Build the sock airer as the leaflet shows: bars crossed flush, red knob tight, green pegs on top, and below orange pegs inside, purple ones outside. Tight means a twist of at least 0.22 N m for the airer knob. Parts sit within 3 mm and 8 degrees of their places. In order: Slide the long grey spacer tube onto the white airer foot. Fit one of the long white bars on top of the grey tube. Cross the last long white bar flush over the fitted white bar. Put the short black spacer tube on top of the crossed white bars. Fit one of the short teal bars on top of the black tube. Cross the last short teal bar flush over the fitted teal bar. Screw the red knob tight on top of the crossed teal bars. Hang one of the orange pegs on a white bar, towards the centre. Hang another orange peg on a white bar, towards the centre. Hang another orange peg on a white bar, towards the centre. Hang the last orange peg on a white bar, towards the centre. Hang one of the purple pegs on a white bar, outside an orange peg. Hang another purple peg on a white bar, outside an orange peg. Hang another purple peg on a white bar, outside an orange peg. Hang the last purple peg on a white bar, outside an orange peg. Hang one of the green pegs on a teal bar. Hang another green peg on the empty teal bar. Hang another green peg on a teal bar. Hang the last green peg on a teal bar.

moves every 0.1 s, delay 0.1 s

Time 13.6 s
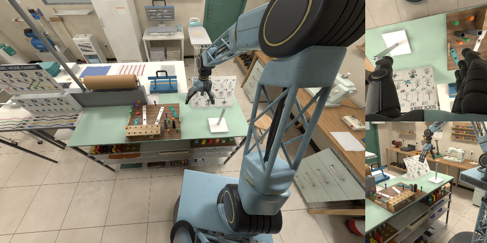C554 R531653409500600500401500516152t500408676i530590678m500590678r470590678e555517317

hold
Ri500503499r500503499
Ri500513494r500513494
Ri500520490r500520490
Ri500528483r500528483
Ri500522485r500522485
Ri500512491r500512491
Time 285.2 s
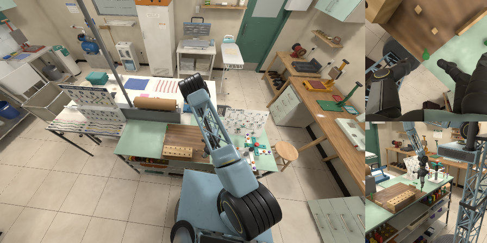C554 R559770357501600502577498564052t500461676i530623659m500537678r470624657e513595368

R500517501t500508500m500493500e506515506
R501520501t500511500m500490500e501521505
R501517501t500512500m500489500
R500510500t500512500m500489500
Rt500507500m500489500
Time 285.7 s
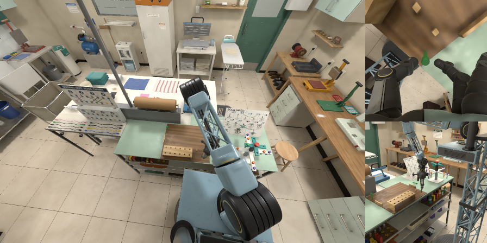C554 R560778358501600501577499564030t500472676i530622659m500526678r470624657e514603370

Rt500505500m500495500
Rt500505500m500495500
Rt500504498i500502498m500495498r500499501
Rt500507497i500499501m500489496r500493506
Rt500510496i500495504m500484493
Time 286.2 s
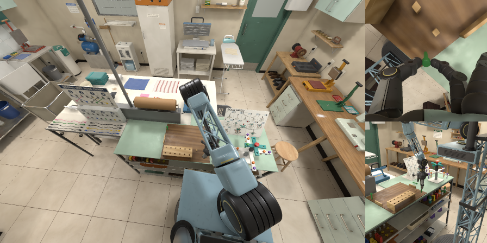C554 R559778358501600501577498564016t500479676i530622660m500519678r470624657e514603370

Ri500492506r500492506
R500498500t500510497i500491507r500492506
R501490500i500492506r500492506
R505479501500501500500i500492505r500492505
R517470505500505500500i500495503r500492505
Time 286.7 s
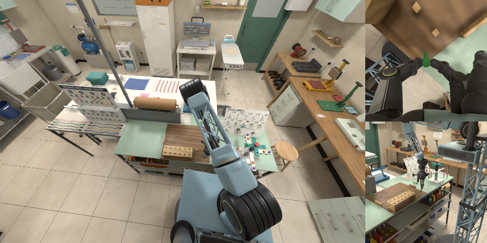C554 R560775358501600501577498564015t500480676i530611668m500518677r470612667e515599369

R530464509499509500500i500496502r500492505e552455503
R540461512499511500500i500494503r500492505e562451501
R545460513500511500500r500492505e555454496
R545459513500512500500i500494503r500494503e544458491
R544458514499513500500i500494503e548456486
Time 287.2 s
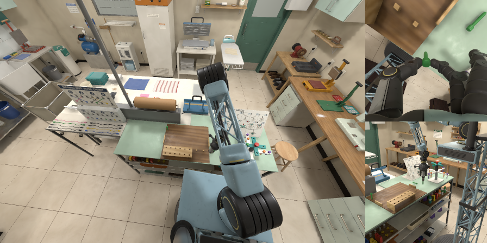C554 R577756363502600501587498550015t500480676i530602673m500518677r470600674e538576368

R545458514499512500500e545458484
R545460514500512500500i500495502r500498501e527467485
R544460513500512500500e508476487
R543460513499512500500e498483489
R545459514499512500500e496487491
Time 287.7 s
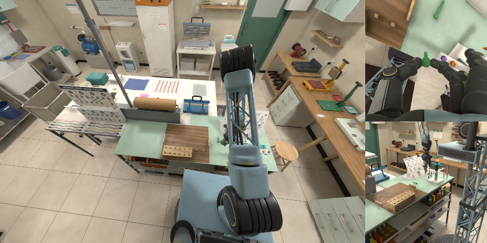C554 R600734371501600500596499529015t500480676i530595676m500518677r470596676e551559361

R549460513500512500500e498491494
R553465511500512500500
R556473510500511499500
R560484508499511499500
R563493506500512500500e529520512
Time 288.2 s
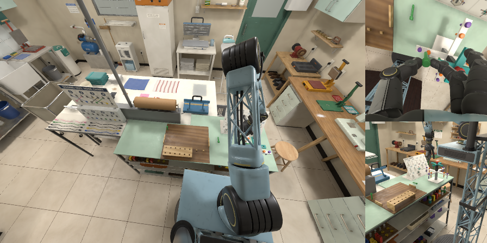C554 R627716377502600500600498508015t500480676i530594676m500518677r470596676e557558360

R560499504500513500500
R554501504500512499500
R541501503500510499500
R529501502501507499500
R516501501501504500500
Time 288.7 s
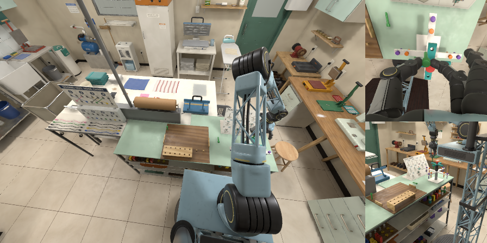C554 R654716379501600499599499488015t500480676i530594676m500518677r470596676e570568365

R507499501
R501499500
R499500500500500499500
hold
hold
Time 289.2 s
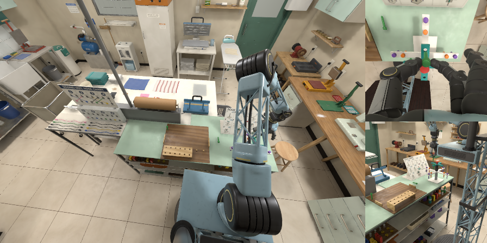C554 R657716379502600499599498486015t500480676i530594676m500518677r470596676e572569365

R500505500
R499513500
R499518500e503512505
R499517500e503512505
R500519500e505513505
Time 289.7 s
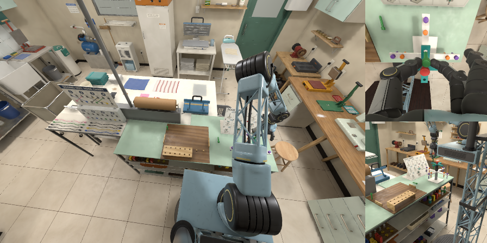C554 R657721379502600499599498486015t500480676i530594676m500518677r470596676e573573367

R500525500e508516506
R500528499e509517506
R500524500e508514505
R499515500e505509503
R499506499e502503501
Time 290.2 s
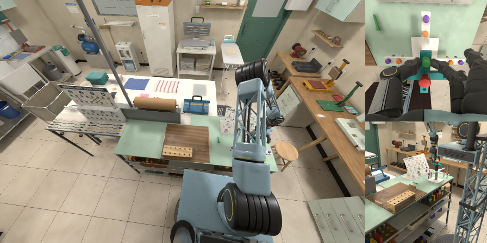C554 R656733379501600499599498486015t500480676i530594676m500518677r470596676e577581370

hold
hold
Rm500487496r500499500
Rt500504498m500494498
Rt500499500m500500501r500501500
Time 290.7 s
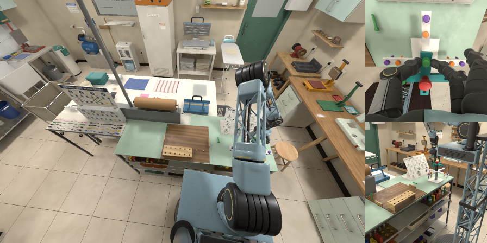C554 R656734379502600499599498486015t500480676i530594676m500518677r470595676e577580370

Rm500501500r500501500
Rt500499500
R500498500500499500500m500501499
R500489500t500498500m500502500
R498478502500500500500t500493500i500506497m500506500r500505497
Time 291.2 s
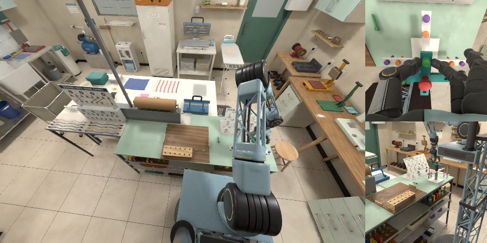C554 R656733379502600499599498486019t500478676i530594676m500520677r470596676e576579369

R485475512t500492500i500516491m500507500r500515491
R468479523t500494500i500517491m500505500r500517490e466487499
R453491533500499501500i500516490r500518488e458495502
R446503536500498501500i500514490r500515489e457503504
R444517532i500512491r500511491e460510506
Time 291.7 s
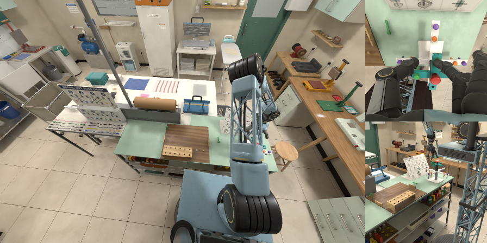C554 R642724389501600500599499487032t500471676i530613666m500527678r470615665e560574369

R445527527i500509493r500507494e465515507
R449540519e474524509
R455550512e482529510
R462556505501499501500i500502498e491534511
R468559502
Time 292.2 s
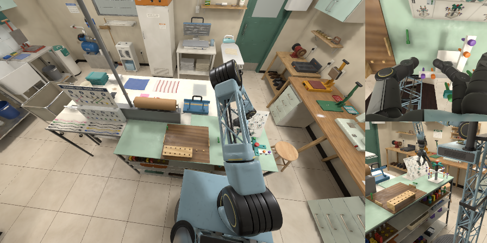C554 R616744400501600499599499488033t500470676i530623659m500527678r470624657e547587373

R471562499501499501500
R473562498e503541510
R475558498501499501500e502539508
R477552498e501536506
R483539498501499500500e502528504
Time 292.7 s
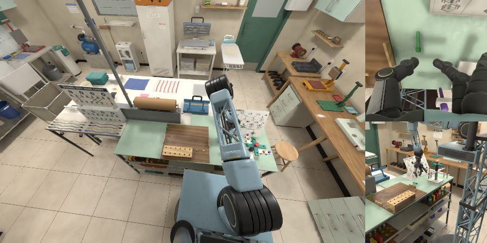C554 R601775399499600499599501490033t500470676i530623659m500527678r470624657e547608378

R489526498e501517502
R495512500e503508501
R499504500e501501500
R500500500e501499500
Re500499500
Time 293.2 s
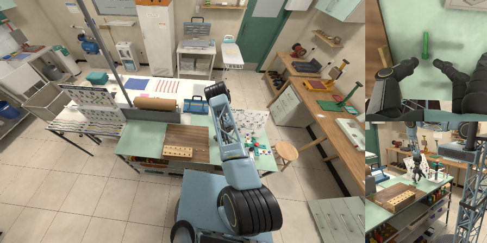C554 R597784399499600500600501490033t500470676i530623659m500527678r470624657e547613379

hold
hold
R500508500
R500515500
R500519501500499501500
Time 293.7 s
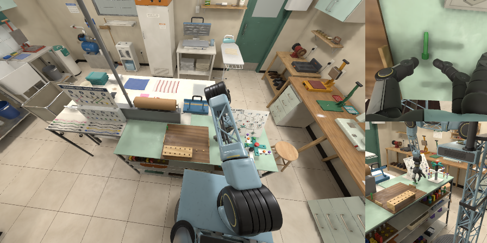C554 R597787399499600500600501490033t500470676i530623659m500527678r470624657e548616379

R500515502
R500510500
hold
hold
hold
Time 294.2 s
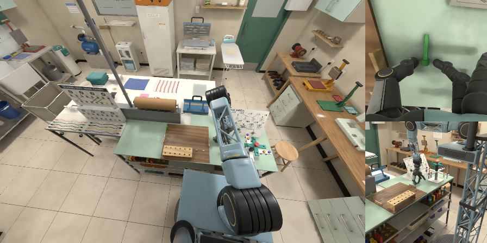C554 R597792400499600500600501491033t500470676i530623659m500527678r470624657e549620379

hold
R500501499
Rr500501500
R500502500
R500500500m500501501
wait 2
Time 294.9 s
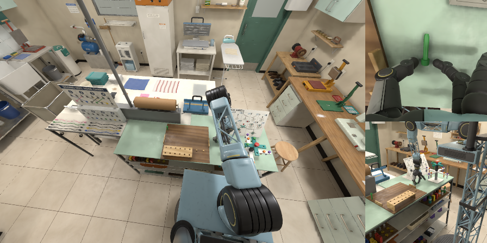C554 R597792399499600500600501491033t500470676i530623659m500527678r470625657e549620379

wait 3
R500500500t500503500i500502498m500497500
Rt500507500m500494500
Rt500510500m500490500
Rt500501500m500499500
Rt500504499i500501499m500494498r500497502
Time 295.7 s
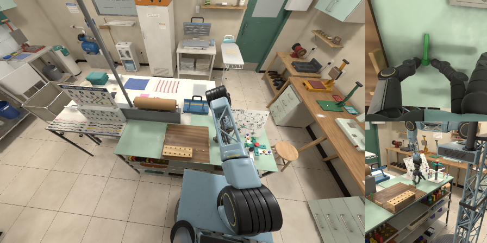C554 R597792399499600500600501491019t500477676i530622660m500520678r470625657e549620379

Rt500508497i500498502m500488496r500494505
Rt500512496i500494505m500483494r500493506
Ri500492506r500492506
R500497500i500492506r500492506
R501488500500501500500i500494504r500492506
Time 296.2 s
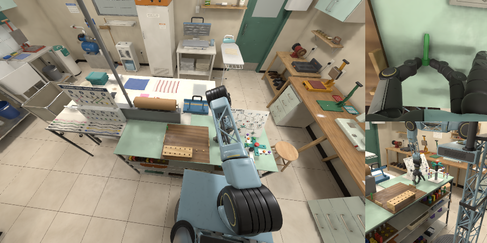C554 R597792399499600500600501491014t500479675i530611668m500517677r470615665e549620379

R502476501499504501500i500498501r500492505e494484499
R505464502496511505500r500492505e488483498
R508456501492519508500i500502498r500492505e492484498
R512449502488525511500r500492505e504481498
R515444502487528513500r500492504e515479498
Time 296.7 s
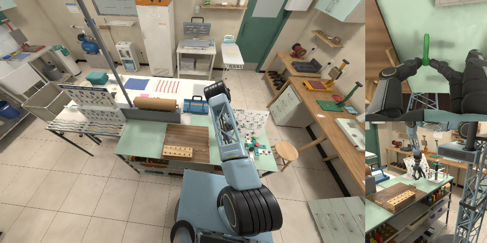C554 R600773400488599493594509466014t500479675i530603674m500517677r470603672e548610378

R517442502486530514500e526479498
R515442501486531514500r500496502e531481498
R515441502486531514500r500496502e535478496
R515442501486531515500e537481495
R516442501487531515500e539479493
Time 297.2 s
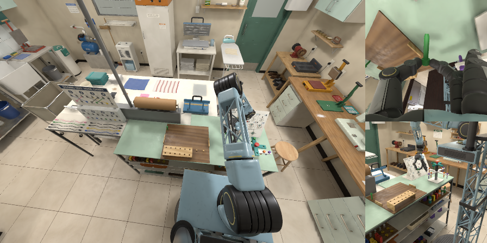C554 R606742401459590485558514420014t500479675i530602674m500517677r470595676e561598377

R516443500487530515500e539478491
R516444498488530515500e540479490
R517447495489531516500e539479488
R519455489492532517500e543478485
R521464482496532518500e547481483
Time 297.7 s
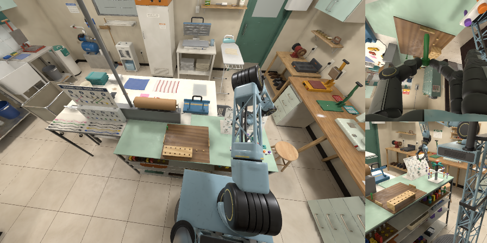C554 R614715399433574500504504400014t500479675i530602674m500517677r470595677e580585371

R525478471501531518500e553486481
R528492461506531517500e560493478
R530502454510531515500e564501476
R531507451511530514500e566509474
R530509451511528513500e567516471
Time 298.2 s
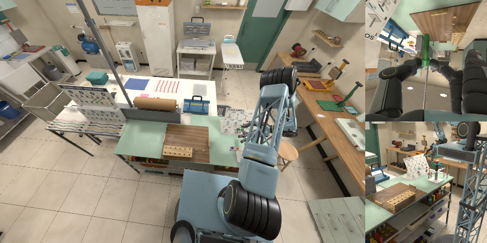C554 R628710381428551547449507414014t500479675i530602674m500517677r470594677e609582360

R529511452511527512500e567523468
R528511453512527511500e564525465
R527512453511527511500e562530462
R527512454511527511500e559533459
R526511455511527510500e555535456
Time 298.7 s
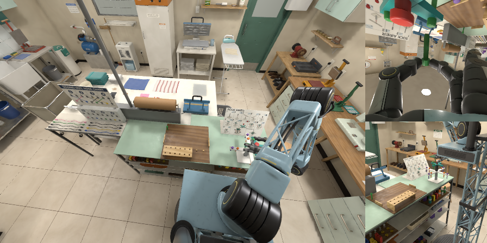C554 R643715358453525585414507450014t500479675i530602674m500517677r470594677e641596342

R524511458511525510500e551534453
R519509467508519508500e543524452
R513506477506513505500e534511456
R506502489503507502500e519503472
hold
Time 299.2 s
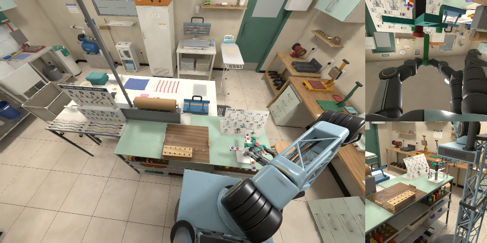C554 R652718343480509598402501480014t500479675i530602674m500517677r470594677e661606320

hold
R500500501
hold
R499504501e503503495
R497508504e505502493
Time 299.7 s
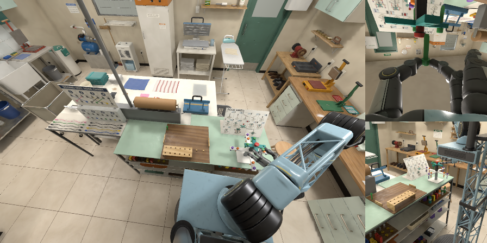C554 R652719343480509598402501480014t500479675i530602674m500517677r470594677e662606319

R498510504e507505489
R499508502e507502489
R499505501
hold
hold
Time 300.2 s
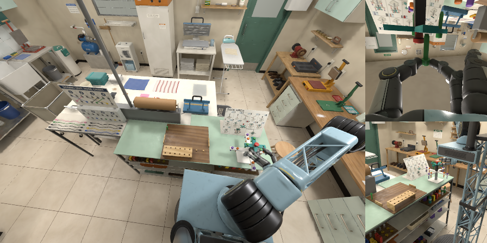C554 R652723344480509598402501480014t500479675i530602674m500517677r470594677e664608316

hold
hold
R500501499e503499494
R500502500e506498488
Re507498485
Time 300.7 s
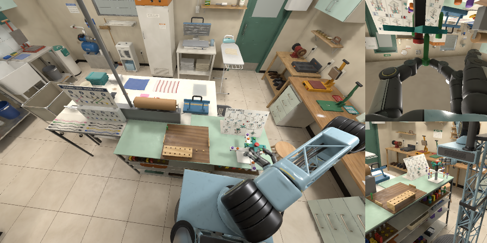C554 R652723344480509598402501480014t500479675i530602674m500517677r470594677e666607313

R500501500e506498487
R500502500e506498487
R500502500e506498487
R500502499e506498487
Re505499488
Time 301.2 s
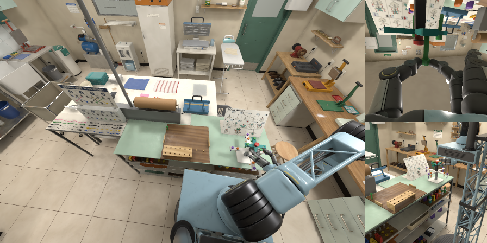C554 R652724344480509598402501480014t500479675i530602674m500517677r470594677e669606306

R500501500
hold
hold
hold
R500507500e506504488
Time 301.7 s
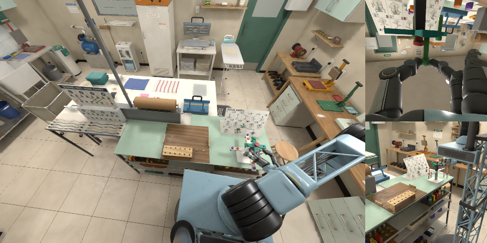C554 R652724344480509597402501480014t500479675i530602674m500517677r470594677e669606305

R499514500e511509477
R500521500
R500523500
R499521501
R499516501
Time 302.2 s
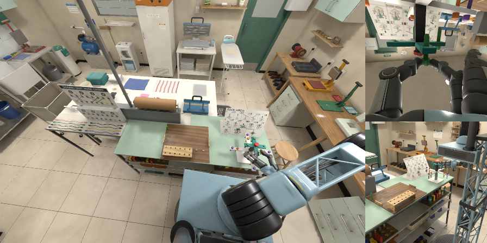C554 R652734344479509597402501479014t500479675i530602674m500517677r470594677e673615298

R500508499
hold
R499500501
hold
Rt500507498i500505497m500490497
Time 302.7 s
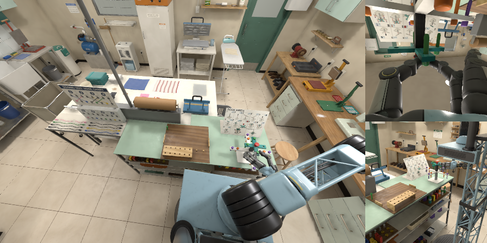C554 R652736344480509597402501479014t500479675i530602674m500517677r470594677e674617298

Rt500502499i500502499m500497499
Rt500499500i500501500m500501500
hold
Rt500499500m500501500
Ri500498501
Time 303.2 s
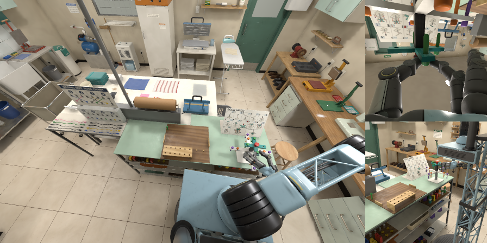C554 R652736344480509597402501479018t500477676i530602674m500518677r470594677e673617298

R500498500t500497500i500503498m500504500r500506497
R500489500t500492500i500510494m500509500r500514493
R499478500500499500500t500489500i500514490m500512501r500517491
R493473500499491498500t500488500i500513491m500513501r500516490e491470514
R485474501498481495500t500490500i500511491m500511500r500513491
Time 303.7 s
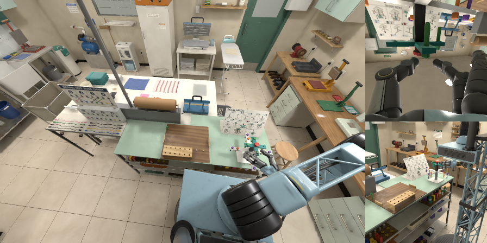C554 R651729345475510596403501475039t500467676i530614666m500530678r470611668e672609300

R478480504497472492500i500510492m500507500r500511492
R474486504497468491500r500509492
R472490504496466491500i500505496
R472491504496465491500i500504497r500505496e468478546
R471491505496465490500r500503497e463479549
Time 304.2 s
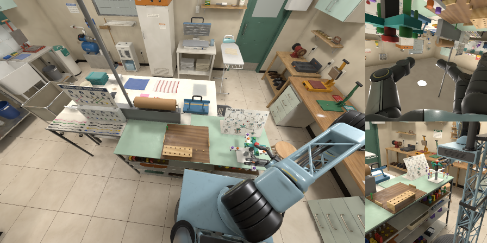C554 R637721345432522570431511429052t500461676i530623658m500536678r470619662e659595319

R470491506496465490500
R470490505496465490500r500505496
R470491505495465490500r500505496
R469490506495465490500
R468491506496465491500r500504496
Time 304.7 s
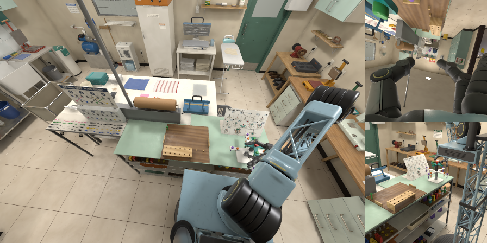C554 R621717346410540518486512402052t500461676i530624658m500536678r470623659e636583341

R468492507497465491500r500502498
R467494508497465491500
R465497511499466491500
R462500513501466492500
R460503516503466493500e430492528
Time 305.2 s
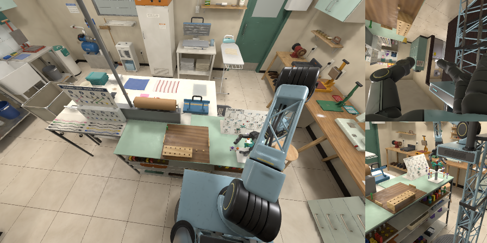C554 R604715350423554465545508411052t500461676i530624658m500536678r470625657e606575358

R458506519504465494500e428494525
R455509523506465495500
R453512526508465496500
R453515527510465497500
R452516528511466498500
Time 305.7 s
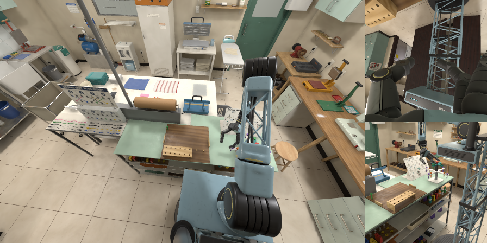C554 R582720361460565435589511455052t500461676i530624658m500536678r470625657e571573367

R451517529511466498500
R453516527511467498500
R467511518507478499500
R486504508503491499500
hold
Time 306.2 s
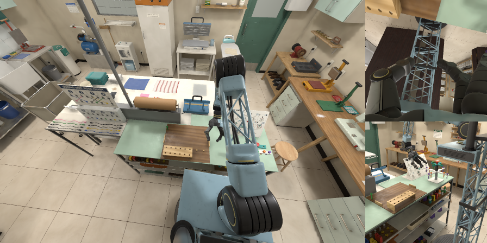C554 R564726372491575434599512500052t500461676i530624658m500536678r470625657e548573368

hold
hold
hold
hold
R501500499
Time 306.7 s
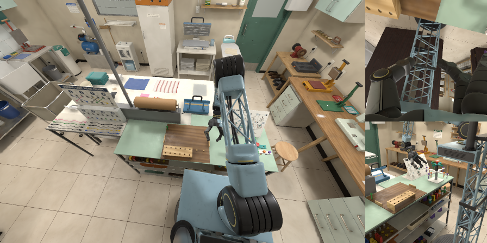C554 R564726372491575434599512500052t500461676i530624658m500536678r470625657e547573368

R500500499
hold
hold
hold
R481507511505486500500
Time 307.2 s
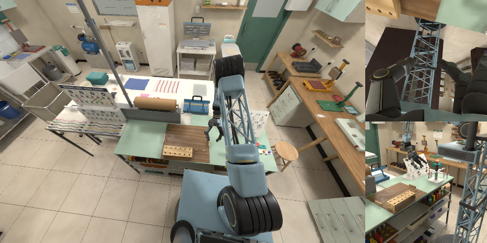C554 R564726372491575434599512500052t500461676i530624658m500536678r470625657e547573368

R461513522509473499500
R447516527510466499500
R448517526510466499500
R453518526510465500500
R454517527510465502500
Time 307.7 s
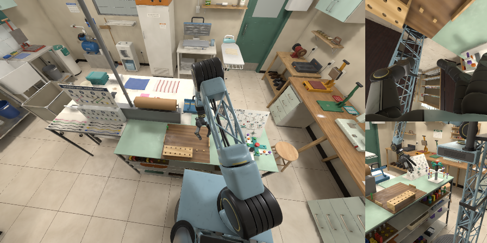C554 R542735385523584451585507553052t500461676i530624658m500537678r470625657e520575363

R451517527508465504500
R450518527506465506500
R453518527505465507500
R455517527503466509500
R454517526502466510500
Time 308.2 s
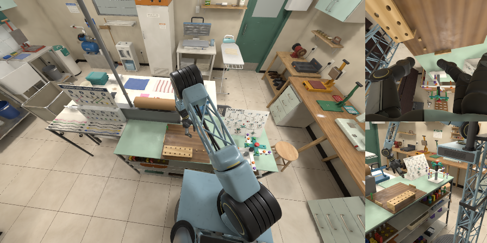C554 R518744400535591478537508593052t500461676i530624658m500537678r470625657e503580358

R455517527501466510500
R455517527500466510500
R455517527499466511500
R456518527499466511500
R456517528500466512500
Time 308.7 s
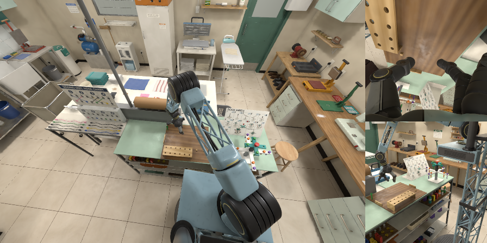C554 R495753414526596495476511596052t500461676i530624658m500537678r470625657e503588361

R456517527500466512500
R456516528500466511500
R457518529499467511500
R457518529499467511500
R461518529498469510500
